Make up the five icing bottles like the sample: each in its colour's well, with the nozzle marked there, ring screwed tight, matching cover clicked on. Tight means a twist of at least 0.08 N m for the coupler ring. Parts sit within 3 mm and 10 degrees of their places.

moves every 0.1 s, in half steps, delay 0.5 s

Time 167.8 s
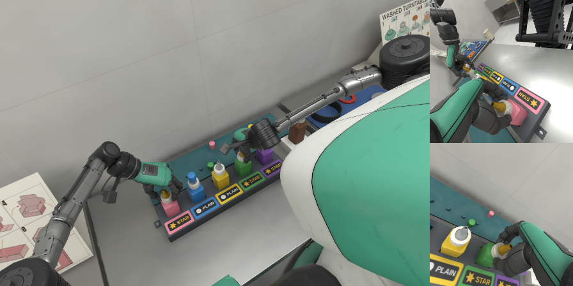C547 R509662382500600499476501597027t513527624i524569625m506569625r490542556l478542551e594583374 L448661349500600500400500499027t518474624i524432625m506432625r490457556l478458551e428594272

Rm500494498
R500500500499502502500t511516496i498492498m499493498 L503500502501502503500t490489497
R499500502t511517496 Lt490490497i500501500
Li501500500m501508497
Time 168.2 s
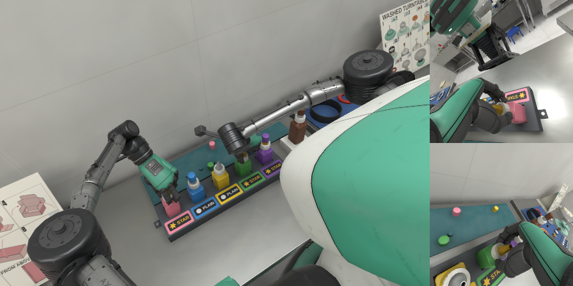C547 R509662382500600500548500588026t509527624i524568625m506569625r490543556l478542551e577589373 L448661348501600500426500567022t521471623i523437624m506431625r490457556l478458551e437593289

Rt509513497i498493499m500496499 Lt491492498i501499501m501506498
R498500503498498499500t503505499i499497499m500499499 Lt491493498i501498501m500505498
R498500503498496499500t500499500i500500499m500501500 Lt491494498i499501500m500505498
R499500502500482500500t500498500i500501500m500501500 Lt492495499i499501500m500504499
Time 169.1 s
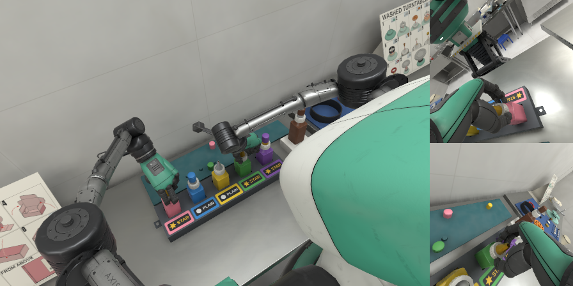C547 R509661381501600500555500583027t511526624i524570625m506567624r490543556l478542551e575590372 L448661348500600500433500574022t520471624i524437625m506432625r490457556l478458551e438593291

R502500501499468502500r500498509 Lm500504499l501501502
Rt502506500i500496500 Lt493495499i500501500l500500501
Rt500501500i500494500m500495500l500500502 Lt493494498m500505498l500499500
R500500500500504500500t500503499i499499500m500499500 Lr499499499l500499499
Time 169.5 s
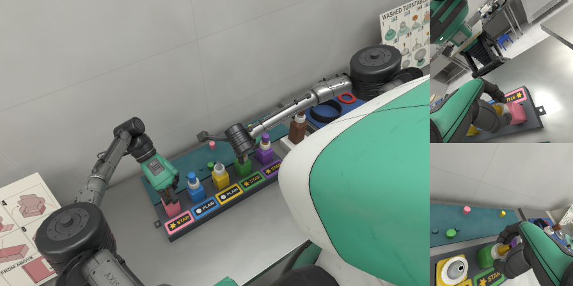C547 R508662381501600500516500599034t512523624i524573625m505571625r490543556l478542551e584586374 L448661348500600500433500574023t519472624i523437625m507431625r490457556l478458551e438593291

R500500500500518500500t501508499i499498500m500497499r500500499l500500499
R500500500500536500500t501513497i499497499m500497498r500500497l501500497
R502500501500566500500m500496498e445514496 Lt493492498i500502499r500500499l500500499
R501500503498592499500t502512497i500495499m500494498r500500497l501501497
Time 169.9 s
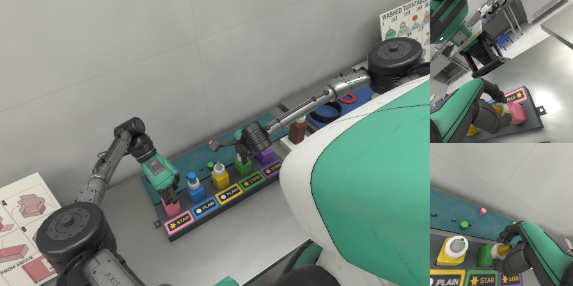C547 R509662381500600500487500599032t515524625i524572626m506571626r490540566l479539559e591583374 L448661348500600500433500574024t518473624i523436625m507431625r490458558l479459553e438593291

R499500502498586499500t504513497i499495499m499493498r500500497 Lm500505498
R500500500501564498500t505515497i499494499m499492498l500500498 Lt493490498m500506499
R502500501501534498500t506516496m499491498r500500497l500500498 Lm499507498
Rt508517495i499494498l500500498
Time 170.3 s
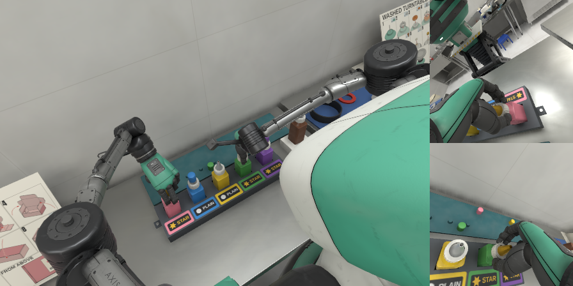C547 R509662381500600500499500600029t514526625i523570625m507570625r490540565l479539558e588584374 L448661348500600500433500574024t518473624i523437625m507432625r489457557l478458552e438593291

Rt509516496m500492497r500501497l500501498 Lt493492498i500501500m500505499
Rt509515496m500493497l500501498 Lt494494498i500499500m500504499r500499499
Rt507512497i499495499m500494498 Lt495496499m500503499
Rt503505499i499498500m500498500r500499500l500499500 Lt498498500i500500499m500501500r500501500
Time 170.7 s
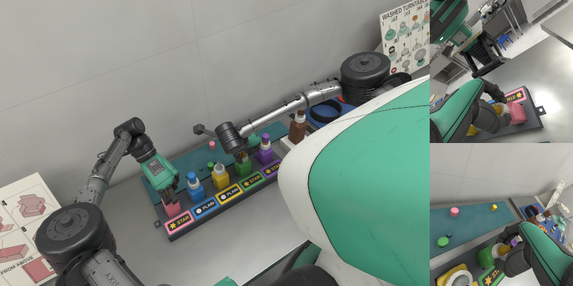C547 R508662381500600499551500586027t511527624i524569625m506570625r490540561l479540555e576589372 L448661348500600500433500574023t518472624i523437624m507431625r490457556l478458551e438593291

R501498503500500500500t499500500i500501500m500500501r500499501l500499501 L502502504501498503500t500501500i500501500m499500500r500501501
R502498501500498500500t500499500i500501500m500501500e500492500 L502502504501496503500i500499500m500499500
R502498501500496500500t500501500r500500501 L502500501499494502500i500500501
R500482500t501500500i500501500m500501500 L500482500t499500500i500499500
R503462499500496500500t501497500i500504500m500504500 L499460502t499503500i500497500m500497500
R512450495500482500500t503494500i500505500m500505500r500500502l500500502 L506434510501490503500t498503500i500496500e495466497
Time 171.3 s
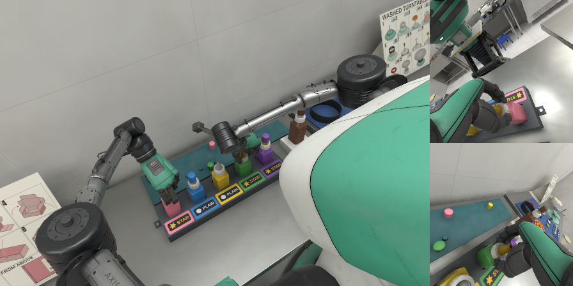C547 R509662381501600499556500583028t511526624i524569625m507570625r490541558l479540552e575590372 L448660348500600500433500574024t518473624i523437624m507431625r490457556l478458551e438593291

R527450493500462500500t503494500m500503500 L515422522501476503500t499503500e498462499
R544454488500440500500t503497500i500501500r499501504l500501504 L531436543500454500500t499501500i500497500m500500499r500500502l501502502e506476510
R556458486500422500500r500501504l500500503 L545464563500432500500t498500500i500497501m500501500r500501504l501502503e510494515
R563464483500414500500l500500503 L555496577500418500500t498500500m500501500l501502506e512506516
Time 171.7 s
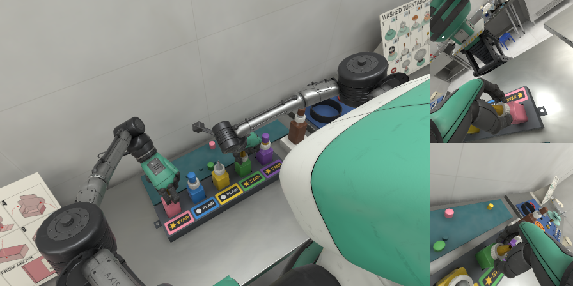C547 R509661382501600499554500584031t510525624i524570625m507571625r490540559l478540553e575589372 L448660349500600500431500572028t519475625i524435625m507430626r490458557l478458551e438593290

R565466482499410502500r500500502 L559516582500412500500i500498500r500503504e508512509
R564470481498410499500r500500502l501500501 L561536583500410500500r500502504e507518504
R564472481498410499500l501500501 L560548585502408501500l500500502e505520503
R563474483500410500500 L560562585502410501500r500500502l500500502e509524508
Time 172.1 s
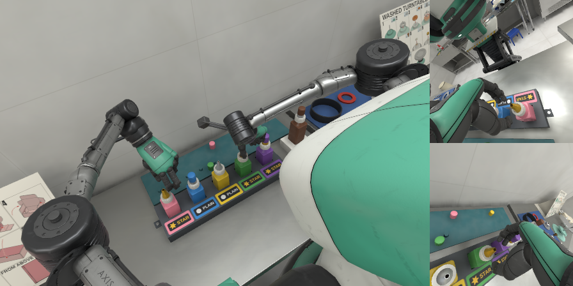C547 R513651380501600500532500595041t514519624i524575625m507575625r490540561l478540555e586582374 L451646354499600500420499559034t517478625i524431625m506427625r490458557l478459552e438587291

R565478484497410501500 L557574581504412500500r500500502e510524510
R562480485497412501500 L553584572504420500500r500499502
R556482486499418502500 L543588562504434500500
R544490491499436502500 L529578542503456499500
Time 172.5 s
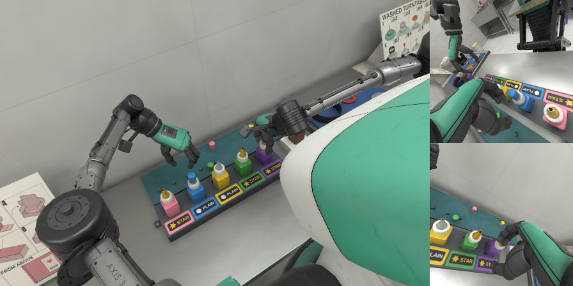C547 R526644377501600499470501595041t514519624i524575625m507575626r490541565l478540558e616577370 L462648370499600499400499504035t516478625i524429625m506428625r490461563l479461557e440589294

R532498496499454502500 L513562521502476501500
R518500497498474499500 L503536506502490501500
L502516501503496502500
hold
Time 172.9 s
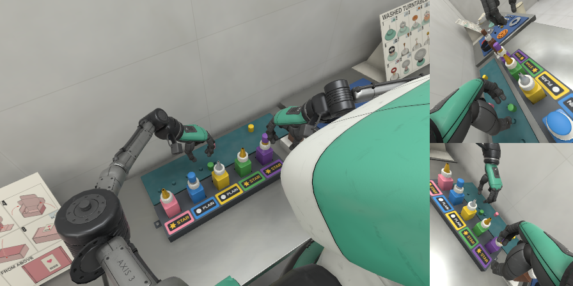C547 R539639373501600499419501559041t514519624i524575625m507575626r490541566l479540559e643582353 L474662386499600499416498446035t515478625i524428625m506428625r490461565l478461559e443594297

L498500499
hold
hold
R500502500
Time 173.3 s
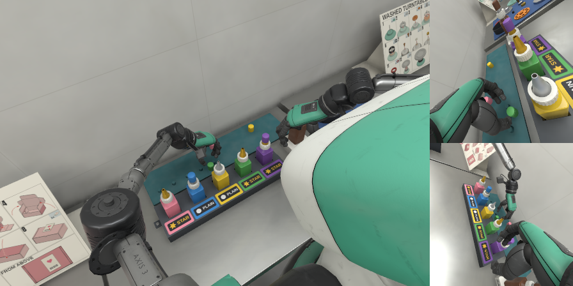C547 R546638371500600500404500527041t514519624i524575625m507575626r490541566l479540559e651585344 L478675392499600499429499430035t515478625i524428625m506428625r490460566l478461559e448599300

R502504501
hold
R501500498
hold
hold
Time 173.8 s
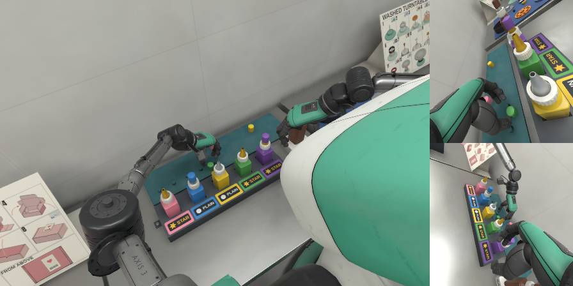C547 R546638371500600499404501527041t514519624i524575625m507575626r490541566l479540559e651585344 L478675392499600500430499429035t515478625i524428625m506428625r490460566l478461559e447599299

L500510500
L499520497
L499532497
L498536499t500496500i500502501m500503500e512516507
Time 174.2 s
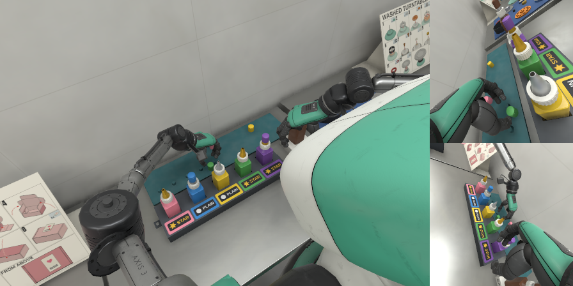C547 R546638371500600499404501527041t514519624i524575625m507575626r490541566l479540559e651585344 L478675392499600500430499429035t515478625i524428625m506428625r490460566l478461559e447599299

L500534500t500491500i500507501m500509500
L502522501t500494500m500506500
Lt500493499i500503499m500503499r500500499
Lt499499500i500504500m500502500r500500501
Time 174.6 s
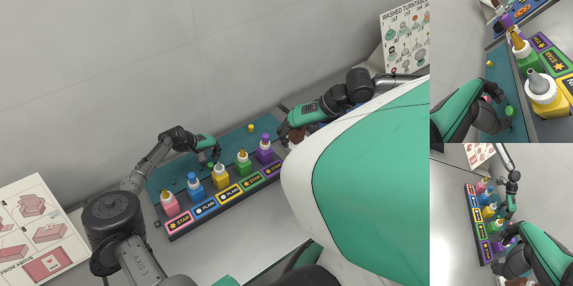C547 R546638371500600499404501527041t514519624i524575625m507575626r490541566l479540559e651585344 L478677392499600500430499429035t515478625i524428625m506428625r490460566l478461559e448600300

L498500499t499496500i500505500m500504500
L498496499t500496499i500504499m500502499r500500499
L498480499t501489497i499505498m500504498r500500497l500500498
L503456499t502484494i499506497m499505497l501500497
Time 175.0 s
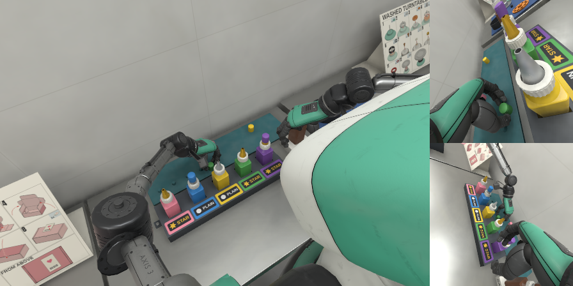C547 R546638371500600499404501527041t514519624i524575625m507575626r490541566l479540559e651585344 L477683392499600500430499429022t516472625i524434626m506435626r490460566l478461559e450604300

L514426496500496500500i499507498m499506498r500500497
L528404491498492499500t502485495i499510497m499508497r500500497l501499497e473428491
L547392483498486499500r500500497e474408490
L561392477500482500500i498510497r500500497l500500498e483400490
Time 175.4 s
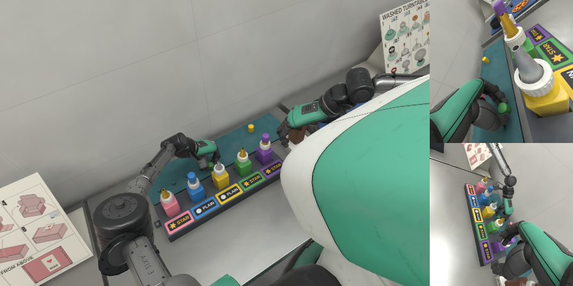C547 R546638371500600499404501527041t514519624i524575625m507575626r490541566l479540559e651585344 L477684392499600500430499429018t515470625i524437626m506437625r490460566l478461559e450604300

L575398474500480500500r500500497l500500498e497398494
L580404472498478499500e514392499
L580424472498476499500r500499497l500499498e529398502
L572446474498478499500e536412505
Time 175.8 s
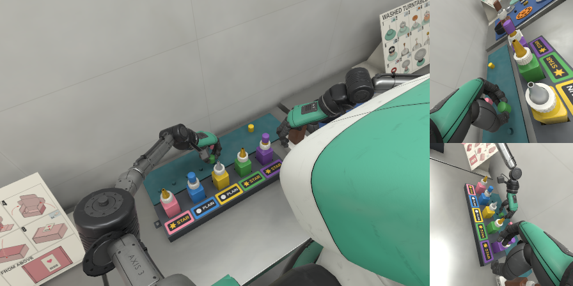C547 R546638371500600499404501527041t514519624i524575625m507575626r490541566l479540559e651585344 L480670391499600501432500427015t515467623i524437625m506437625r490460562l479461556e446595299

L554478482498484499500e534442508
L533506487498490499500r499499499l500499499e526472510
L515510495e512492507
Le503498502
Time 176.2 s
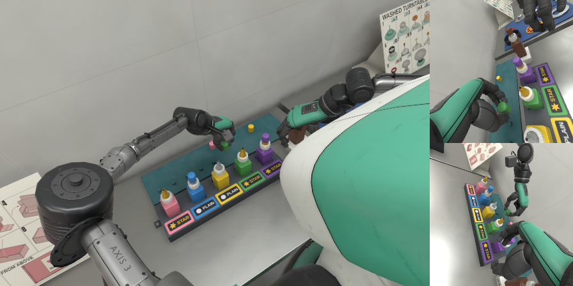C547 R546638371500600499404501527041t514519624i524575625m507575626r490541566l479540559e651585344 L494649387499600501442500418015t515467624i524437625m505438624r490460559l479460553e445573297

Lm501506498r500498499
hold
L500500500
L499506497501500498500
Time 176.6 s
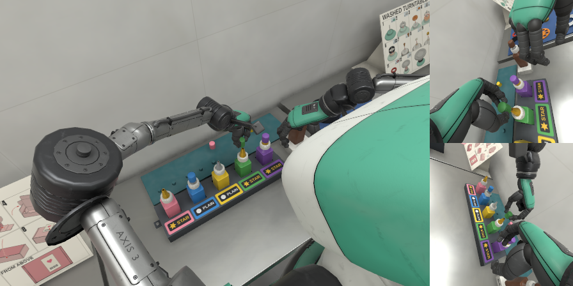C547 R546638371500600499404501527041t514519624i524575625m507575626r490541566l479540559e651585344 L506643383499600501452500412015t515467624i524437625m505438624r490459557l478459552e451560299

L499512497
L499522497501500498500
L501528498
L501532498
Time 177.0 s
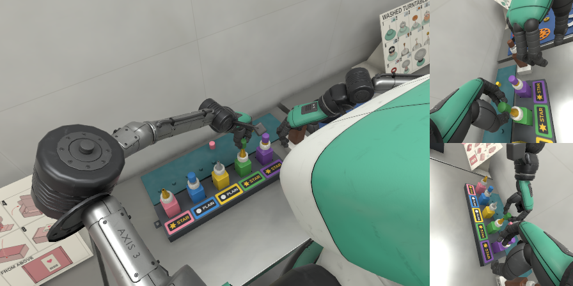C547 R546638371500600499404501527041t514519624i524575625m507575626r490541566l479540559e651585344 L507644383500600501453500412015t515467624i524437625m506438625r490457556l478458551e452560299

L500528500
L498520499
L498514499
hold
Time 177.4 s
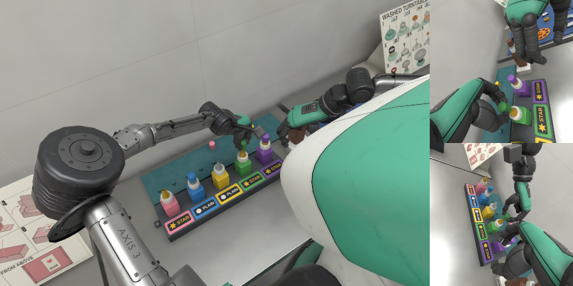C547 R546638371500600499404501527041t514519624i524575625m507575626r490541566l479540559e651585344 L506646383501600501453501412015t515467624i524437625m507438625r490457556l478458551e451561299

Lt501489497i499507498m499506498
L500504500t500496499i500502499m500502499
L500500500t500501500i500499500m500499500
L500498500t500501500i500498500m501498500
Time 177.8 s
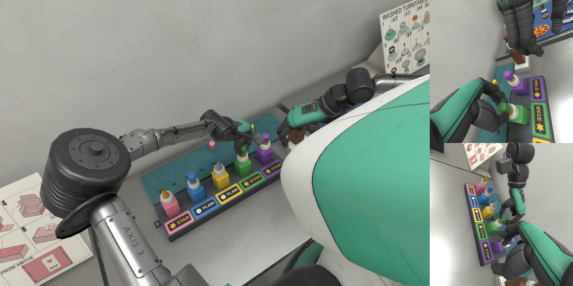C547 R546638371500600499404501527041t514519624i524575625m507575626r490541566l479540559e651585344 L506652382501600501453502412015t515468624i524437625m507437625r490457556l478458551e452563301

L501494498t500501500i500498500m500498500
L500478500500498500500t500502500i500497500m500497500
L495466504500496500500t500506500i500495500m500494500r500501501l500501501
L482476524502482501500t500507500i499494500m500493500r500501502l500501504
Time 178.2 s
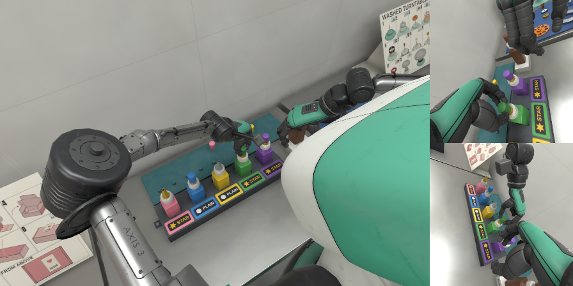C547 R546638371500600499404501527041t514519624i524575625m507575626r490541566l479540559e651585344 L506652383501600501453502412016t515469624i524437625m506437625r490457556l478458551e452563301

L466500547503466502500r500502506l500501503e514504512
L449528572507450504500t501503500r500501504l501501505e508546526
L439550587510440503500i500499500r500503504l501501504e504586530
R499500502 L432562595511436501500r500502503l501501504e509616533
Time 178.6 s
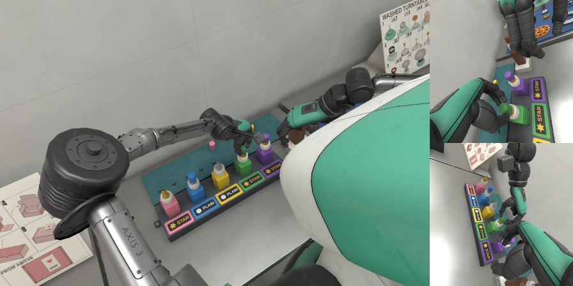C547 R546638371500600499404501527041t514519624i524575625m507575626r490541566l479540559e651585344 L506649383501600501454502411022t514471624i524434625m507434625r490457556l478458551e452563300

L430570594511434501500r500501503e532610537
L433578586511436501500
L445576577511444501500r500499502l500500501
L458564557508458502500
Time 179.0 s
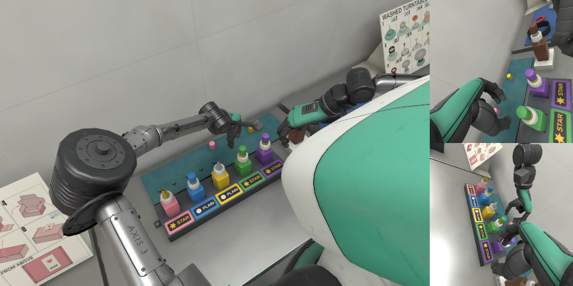C547 R546638371500600499404501527041t514519624i524575625m507575626r490541566l479540559e651585344 L498651393499600504478504403034t515477624i523429625m507428625r490459561l478460556e453565302

L475550536508472502500e554564515
L486528517r500500501e527542506
hold
L499502502
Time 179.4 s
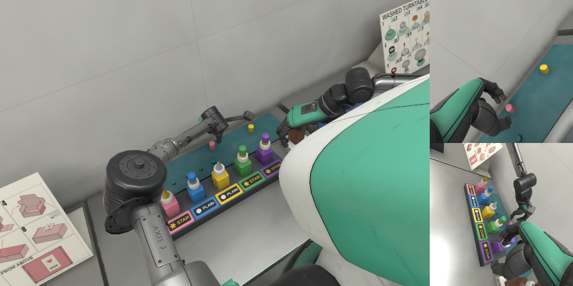C547 R546638371500600499404501527041t514519624i524575625m507575626r490541566l479540559e651585344 L484665411496600509522510403034t515477624i524428625m507428625r490461564l479461559e459586310

hold
hold
hold
hold
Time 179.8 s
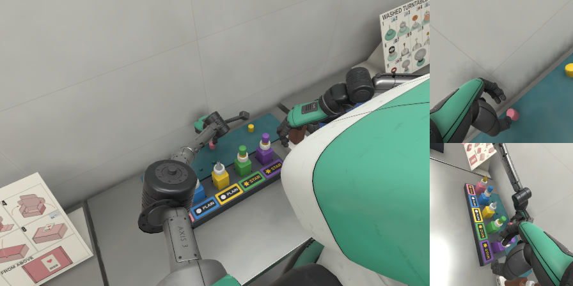C547 R546638371500600499404501527041t514519624i524575625m507575626r490541566l479540559e651585344 L479674418493599511537513408034t515478624i524428625m507428625r490460566l478461560e470598313

L499508497498498499500
L499518495
L500532496e507530495
L499538497t500498500i500502500m500502500e513540494
L499536497t500493500i500508500m500507500e515538495
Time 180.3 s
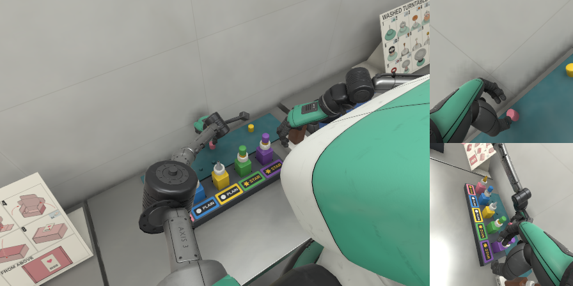C547 R546638371500600499404501527041t514519624i524575625m507575626r490541566l479540559e651585344 L479674418493599512537514408034t515478624i524428625m507428625r490460566l478461560e470599313

R498500503t501503500i499498500m500497500 L498522499t500489500i500511500m500511500e513524498
R493506521500506500500i499499500m500498499 L500512500t500499500i500501500m499500500e507512500
R484512544500514500500t501509499i499496500m500495499r500500498l500500499 Lt500494499i500502499m500502499r500499499l500500499e504504500
R472526574500522500500t500501500i500500501m500499500r500499500l500499500 Lt501489497i499505498m500504498r500500497l501500497
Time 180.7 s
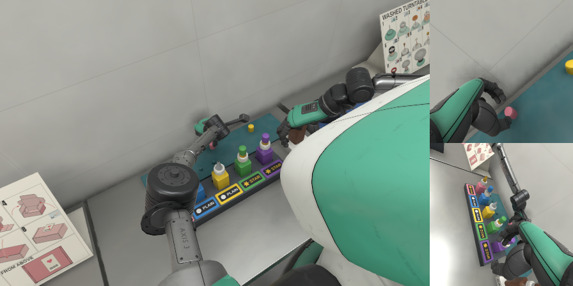C547 R546638371500600499404501527041t514519624i524575625m507575626r490541566l479540559e651585344 L479677418493599511538513408034t515478624i524428625m507428625r490460566l478461560e471602313

R462538598500528500500t500506499i500497500m500496500r500500499l500500499 L499496502t501483496i499509498m500509498
R457548611500532500500t500497500i501500500m500501500r500500501l500500501 L498480499t501486496r500500497
R456552618502534501500m500501500e425488563 L496456495r500500497l501500498e465486494
R456556618502534501500t500496501i500501500e418492559 L486436476498502499500t501486496i499508498m499507498l501500498e430474478
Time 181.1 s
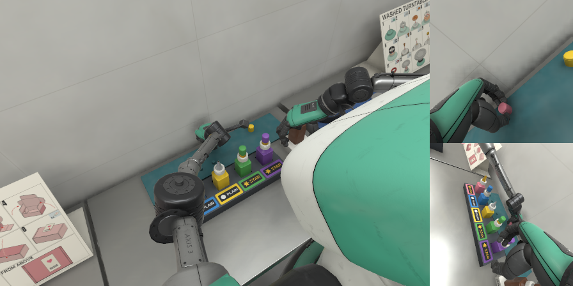C547 R546638373500600499404501528037t515521624i524573625m507573625r490541566l479540559e650585345 L479683417493599511538513408019t515470624i524436625m506435625r490460566l478461560e474607312

R456558618504534500500e414500554 L476430449497504498500r500500497l500500498e404462463
R455562615503534499500e408512549 L462428421496504500500t501486495m500507497r500500497l500500498e386452446
R456566613503534499500e403522544 L454430400494506499500e385450427
R460570606502532501500e402532534 L448434390493506496500r500499498l500499498e392452415
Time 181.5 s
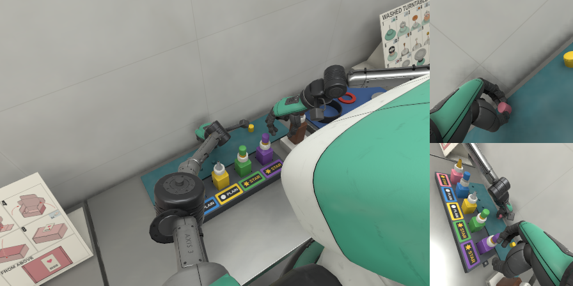C547 R539646391501600498411502545029t515526624i524571625m507570625r490540565l479539559e640582356 L479682417493599511538513408016t515467624i524437625m506436625r490460563l479461557e473606312

R465570597503528502500e405536524 L446436389493506496500e404454406
R475564571503520502500 L448446385492506498500e419460403
R484552544504514500500 L449448383492508498500r499499499l500499499e431464396
R494528519 L447450382491508495500e439466385
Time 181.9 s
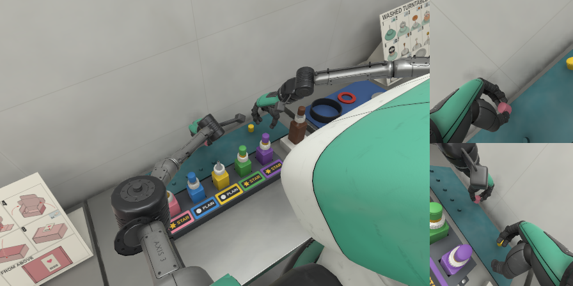C547 R530658415501600498424502565035t515522625i524572625m507572625r490541566l479539559e622582368 L475669408493599510536512408015t515467624i524437625m506437625r490460560l479461554e455599305

L447452382491506495500e451472380
L449458383491506495500r500499499l500499499e464478378
L451466392492506498500e474484379
L460484413494506499500e487492405
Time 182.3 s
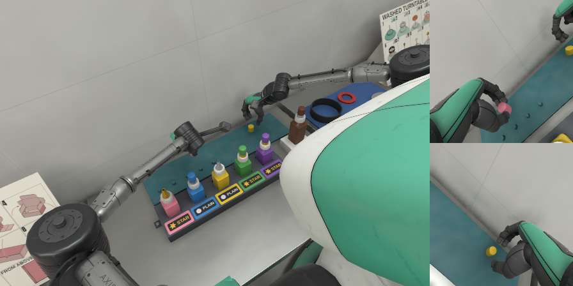C547 R523672434501600498437502578035t515522625i524572625m507572625r490541566l479539559e603589373 L465656386495600507533508406015t515468624i524438625m506437624r490459558l479460552e435590286

L473498438495504497500
L486502469
hold
hold
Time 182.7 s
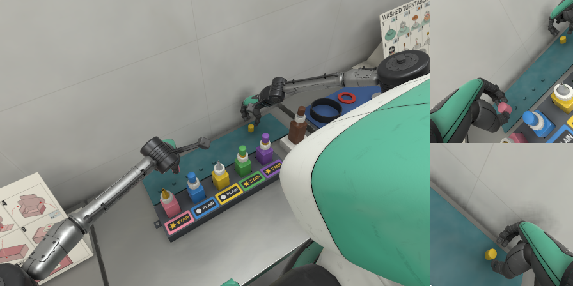C547 R522676436500600499440501580035t515522625i524572625m507572625r490541566l479539559e600591373 L455646362498600503529504404015t515468624i524438625m506437624r490459557l478459552e424585262

hold
R500500500
hold
hold
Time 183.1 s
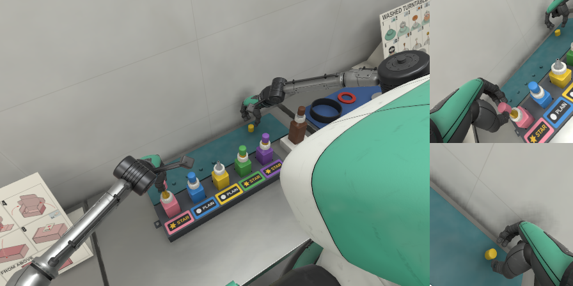C547 R522676436500600499440501580035t515522625i524572625m507572625r490541566l479539559e600591374 L449644349500600501526501404015t515468624i524438625m506437624r490458556l478458551e422584246

hold
L501502498
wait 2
L500498500
R500504500 L498502499502500501500
R501514498 L497506498507500500500
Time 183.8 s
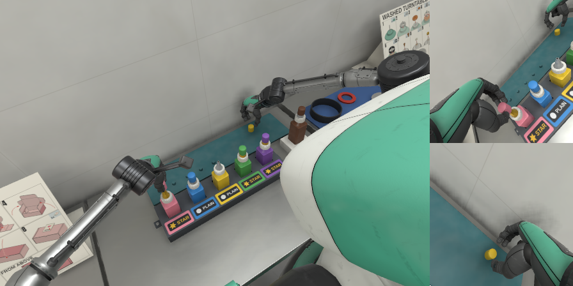C547 R522676436500600499440501580035t515522625i524572625m507572625r490541566l479539559e600591374 L449644348500600500526500404015t515468624i524438625m506437624r490458556l478458551e422584247

R501524498 L499516497509500500500
R498534499 L499526497
R500534500t500507500i500495500m500495500 L500532500
R500530500t500511500i500489500m500489500 L500530500
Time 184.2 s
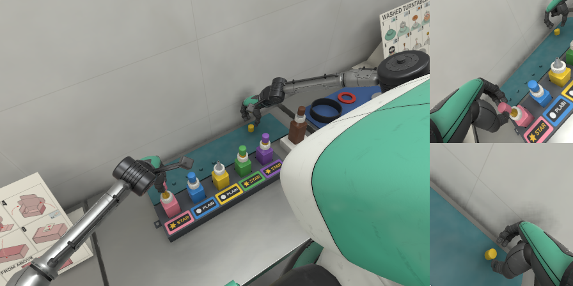C547 R522676436500600499440501580035t515522625i524572625m507572625r490541566l479539559e600591374 L449645348500600501526501404015t515468624i524438625m506437624r490458556l478458551e422584247

R500516500t500504499i500498500m500499500 L500524500
Rt500509498i500496499m500496499r500500498l500500498 L500518500
Rt500499500i500496500m500496500r499500500l501500500 L501512498
R500500500t500503500i500496500m500497500
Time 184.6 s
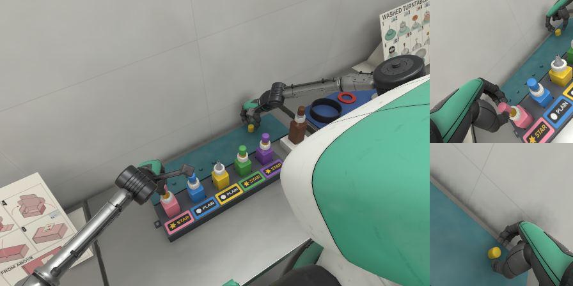C547 R522682436501600499440501580035t515522625i524572625m507571625r490541566l479539559e598594373 L448649348499600505526505404015t515468624i524438625m506437624r490458556l478458551e422586245

R499490502t501508498i499495499m499496499r500500498l500500499 L498508499t501492498i499503499m500503499
R499470502t502517494i499494497m499495497l500500497 L498504499t501500500i500499500m500500501
R493446489i499494498r500500497 L498500499t500501500m500499500
R481432464500498500500t501516495i499492498m500493498r500500497l501501498 L501498498t500501500i500498500m500498500
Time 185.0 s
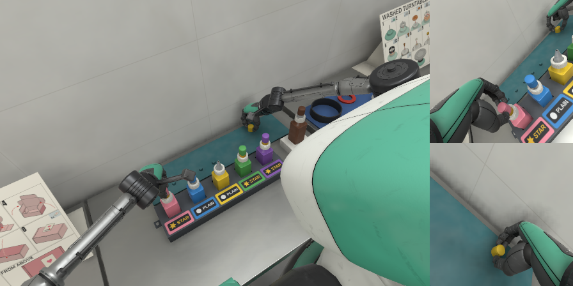C547 R522685436500600500440501580019t515531624i524566625m507565625r490541565l479539559e597596373 L448652348499600505526505404015t515468624i524438625m506437624r490458556l478458551e422587245

R468426438500496500500t501514496i499491498r500500497l501501498e525454500 L501486498i500499500m500499500
R459428414500494500500m500492497l501501498e522454499 L500466496500502500500i500499500m500499500
R452432399498494499500r500500497l500500498e513460498 L507450476500514500500t500507500i500493500m500493500r500501502l500501501
R449436392498494499500e503468499 L520440445497532501500t500510500i500491500m500491500l500500503
